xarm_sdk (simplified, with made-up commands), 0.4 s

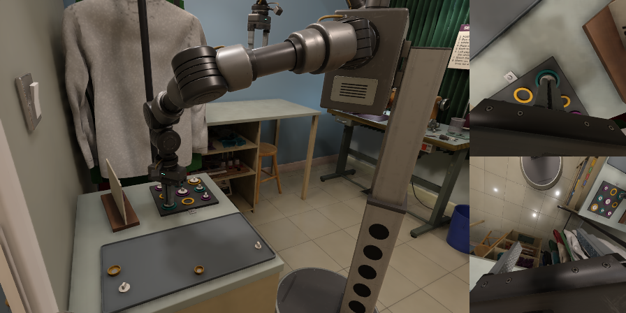R 452 -28 489, 0 0 -100, 0 100 0, 110. L 485 478 33, 1 1 -100, 98 19 1, 4. Base. Camera -74 1021 504, 47 -80 -38, -86 -52 3
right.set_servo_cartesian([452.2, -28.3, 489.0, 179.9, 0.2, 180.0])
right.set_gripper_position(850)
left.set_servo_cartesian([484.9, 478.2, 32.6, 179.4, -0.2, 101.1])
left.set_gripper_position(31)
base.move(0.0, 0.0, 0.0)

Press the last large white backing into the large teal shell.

right.set_servo_cartesian([456.2, -24.8, 488.4, 180.0, 0.0, 180.0])
left.set_servo_cartesian([485.0, 478.7, 32.3, 179.7, 0.1, 100.6])
left.set_gripper_position(108)
